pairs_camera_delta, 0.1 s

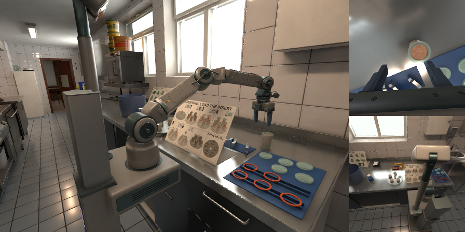R 504 35 937, 9 96 28, 35 23 -91, 76. Base. Camera 429, -3 -97 -25

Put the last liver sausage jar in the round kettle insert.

position x=+23 y=+23 z=-10 rotation rx=+0.3 ry=+2.5 rz=+0.2
